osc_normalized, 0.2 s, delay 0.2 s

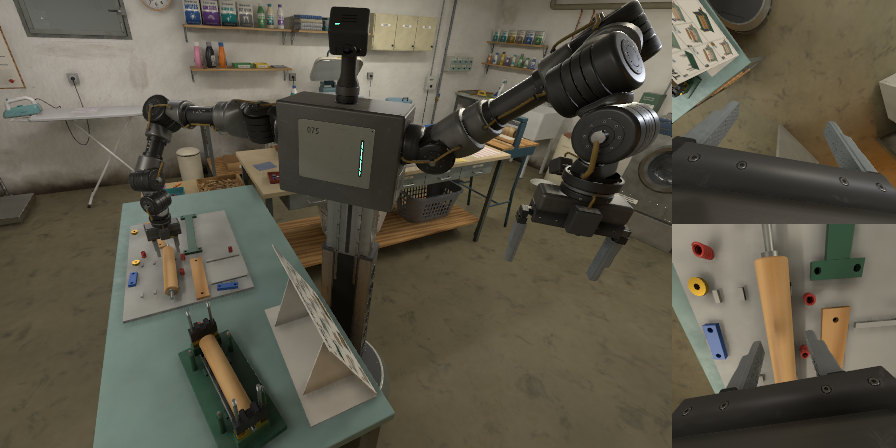R 219 -613 915, 0 -2 -100, -81 59 -2, 54. L 426 485 1357, 0 0 -100, 0 100 0, 110. Base. Camera 946 292 1668, -81 -28 -52, -35 94 5

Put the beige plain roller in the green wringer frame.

[-0.008, -0.005, -0.006, 0.000, 0.002, -0.012, 0.02, 0.000, 0.000, 0.000, 0.000, 0.000, 0.000, -1.00, 0.000, 0.000, 0.000]
